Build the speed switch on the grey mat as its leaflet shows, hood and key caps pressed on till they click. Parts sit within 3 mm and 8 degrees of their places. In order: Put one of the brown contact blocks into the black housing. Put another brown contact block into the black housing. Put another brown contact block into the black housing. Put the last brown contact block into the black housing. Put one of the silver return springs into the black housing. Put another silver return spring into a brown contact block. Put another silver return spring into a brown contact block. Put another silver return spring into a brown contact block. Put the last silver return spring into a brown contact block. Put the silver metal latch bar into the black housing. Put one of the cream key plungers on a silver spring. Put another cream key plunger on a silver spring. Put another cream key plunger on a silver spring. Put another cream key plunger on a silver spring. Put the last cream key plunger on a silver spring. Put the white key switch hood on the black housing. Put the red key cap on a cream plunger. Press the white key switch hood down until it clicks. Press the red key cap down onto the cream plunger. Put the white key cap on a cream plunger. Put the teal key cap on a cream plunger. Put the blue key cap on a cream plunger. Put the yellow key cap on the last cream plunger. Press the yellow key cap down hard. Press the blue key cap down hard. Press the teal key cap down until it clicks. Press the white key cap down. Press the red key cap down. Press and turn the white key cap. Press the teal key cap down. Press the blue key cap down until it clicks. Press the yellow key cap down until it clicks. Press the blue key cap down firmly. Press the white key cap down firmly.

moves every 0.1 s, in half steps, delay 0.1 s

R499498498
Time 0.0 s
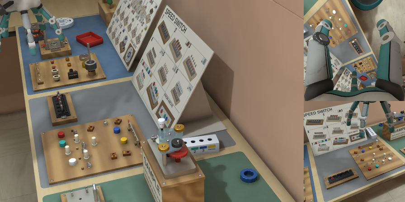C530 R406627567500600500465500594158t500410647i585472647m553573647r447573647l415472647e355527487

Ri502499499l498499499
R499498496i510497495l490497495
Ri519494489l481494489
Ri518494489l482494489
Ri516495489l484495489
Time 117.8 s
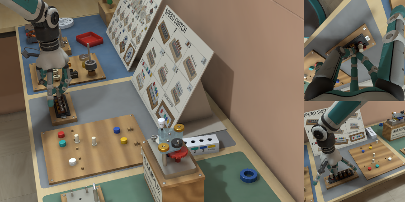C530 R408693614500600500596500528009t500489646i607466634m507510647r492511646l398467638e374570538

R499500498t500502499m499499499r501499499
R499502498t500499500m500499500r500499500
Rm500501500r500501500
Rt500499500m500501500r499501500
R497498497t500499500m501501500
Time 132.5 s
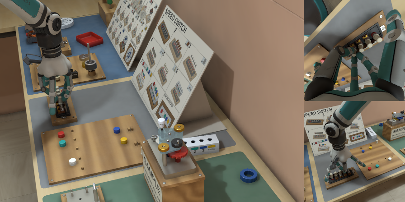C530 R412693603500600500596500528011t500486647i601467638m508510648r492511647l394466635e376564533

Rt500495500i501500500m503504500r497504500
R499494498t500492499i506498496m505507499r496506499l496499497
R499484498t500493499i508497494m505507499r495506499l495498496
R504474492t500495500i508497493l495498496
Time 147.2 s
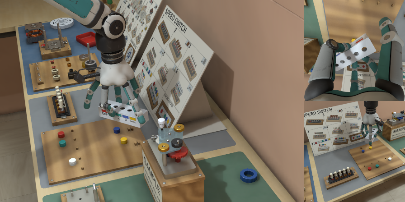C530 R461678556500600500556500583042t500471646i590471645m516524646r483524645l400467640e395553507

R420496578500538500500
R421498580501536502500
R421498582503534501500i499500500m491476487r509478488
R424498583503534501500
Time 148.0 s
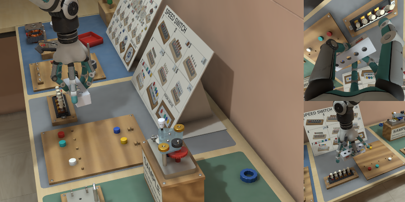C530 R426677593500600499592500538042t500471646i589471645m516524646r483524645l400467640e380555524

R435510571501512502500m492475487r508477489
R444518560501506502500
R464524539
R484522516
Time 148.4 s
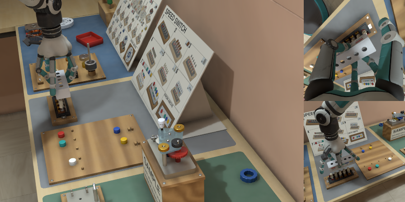C530 R411680610500600499596500527042t500471646i589471645m516524646r483524645l400467640e374562533

R496512501
R497502499
hold
hold
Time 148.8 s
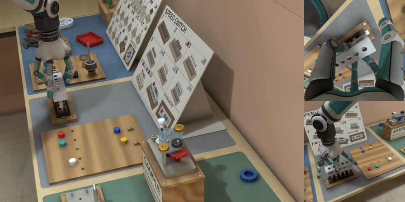C530 R409684612500600500596500527042t500471646i589471645m516524646r483524645l400467640e374564535

R501506497
R501514497503500501500r507477489
R499522498
R499526496
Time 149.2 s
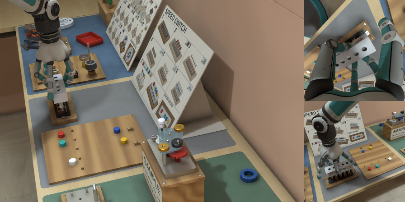C530 R409686612499600500596501527042t500471646i589471645m516524646r483524645l400467640e374565535

R499526496
R499520498
R499516498m493475487r506477489
R499512496
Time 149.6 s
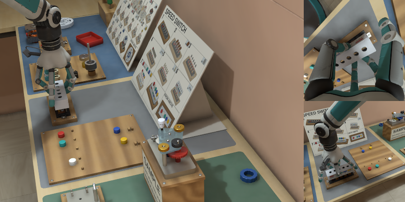C530 R409692612499600501596501527042t500471646i589471645m516524646r483524645l400467640e375568537

R499508496
R499506498
R499506498499500503500
R501508497
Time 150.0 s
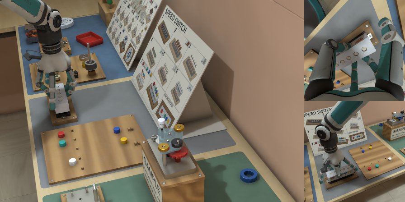C530 R409694612499600501596501527042t500471646i589471645m516524646r483524645l400467640e376570538

R501506497499500504500
R502504499499500504500
R502502499m494475488r505477490
R499502498
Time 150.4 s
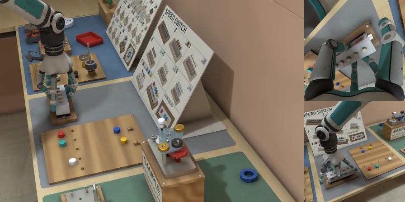C530 R410696613496600499596504527042t500470646i589471645m516524646r483524645l400467640e377572539

R499500496
R497500497
R497502497
R495502497
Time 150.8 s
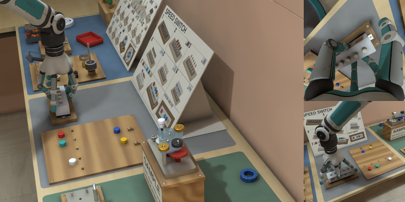C530 R410697612496600499596504527042t500470646i589471645m516524646r482523645l400467640e377573539

R494502496501500497500
hold
R496500495501500497500
R497500497501500497500m495476489
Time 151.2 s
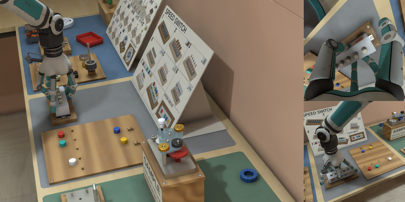C530 R409697612497600500596502527042t500470646i589471645m516523646r483523645l400467640e376572539

hold
R499500498
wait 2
R499508496
R499516498
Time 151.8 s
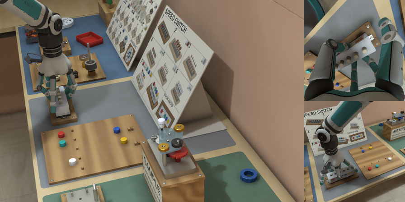C530 R409697612499600501596501527042t500470646i589471645m516523646r483523645l400467640e376572539

R499522498
R499526496m486480488r514482489
R499528496
hold
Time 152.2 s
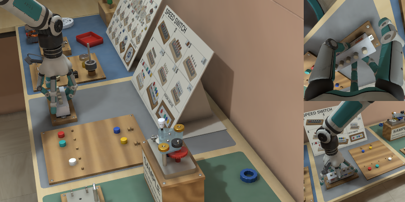C530 R409698612499600501596501527041t500470646i589471645m515523645r484523645l400467640e376573539

R499526496
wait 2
R501512496
R501498497
R501494497
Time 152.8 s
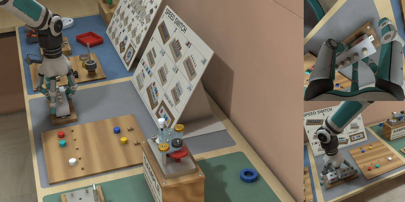C530 R409698612498600500596502528041t500471645i589471645m514525645r485525645l400467640e376573539

R501492497
R501492497
hold
hold
R499494498t500515494m494489495r506489495
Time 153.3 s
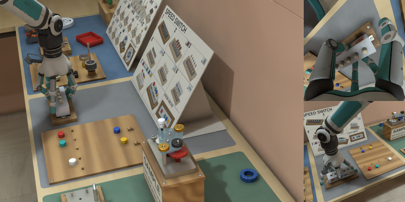C530 R409698612498600500596502527041t500471645i589471645m514525645r486525645l400467640e376572539

R499496498t500499500m499500500r500499500
Rm500501500r499500500
R499498498r500501500
Rt500500499m501500499r500501499
Ri502499499m501501500r499501500l499500499
Rt500498500m503502500r498502500
R499494498t500498500
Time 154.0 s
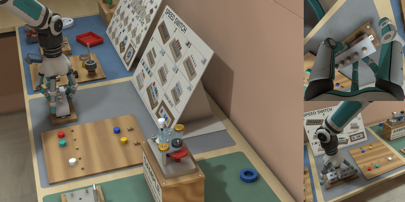C530 R409697612498600500596501527047t500468645i589471645m515527646r484527645l400468640e376572539

R500482494m501501500r499501500
R500470485i506498497m502501500r498500500l496499497
R505466458t500499501i514496492m503501501r497501501l492497494
R510468427499500498500i516495490r497501501l491497493
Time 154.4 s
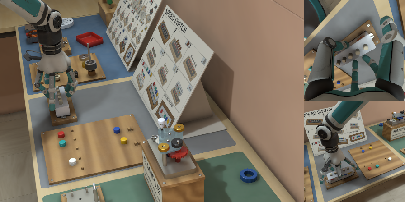C530 R410693610499600501596501527051t500466645i593470643m518528646r482528646l398467638e376569537

R514478401499498498500t500499501i514495490l492497493
R514488388500496500500i510497492m501500500r498501500
R515496384500494500500t500499500i506498495m501500500l497499497
R516502386497494499500r499500500l496499496
